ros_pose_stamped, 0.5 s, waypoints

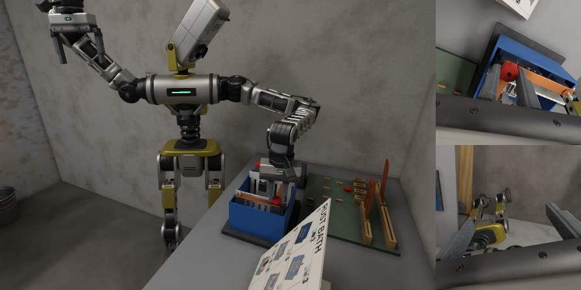R 313 -255 564, 0 0 -100, 0 -100 0, 110. L 464 329 170, 0 0 -100, -19 -98 0, 25. Base. Camera 1059 177 601, -92 -4 -39, -3 100 -2
right_pose: {position: {x: 0.3135, y: -0.2551, z: 0.5642}, orientation: {x: -1.000, y: 0.001, z: 0.000, w: 0.000}}
right_gripper: {position: 0.1100}
left_pose: {position: {x: 0.4636, y: 0.3289, z: 0.1699}, orientation: {x: 0.995, y: -0.096, z: -0.002, w: 0.001}}
left_gripper: {position: 0.0254}
base: {forward: 0.0000, left: 0.0000, turn_left: 0.000}

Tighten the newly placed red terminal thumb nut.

right_pose: {position: {x: 0.3135, y: -0.2549, z: 0.5642}, orientation: {x: -1.000, y: 0.001, z: 0.000, w: 0.000}}
left_pose: {position: {x: 0.4634, y: 0.3291, z: 0.1689}, orientation: {x: 0.995, y: -0.099, z: -0.005, w: 0.000}}
left_gripper: {position: 0.0374}
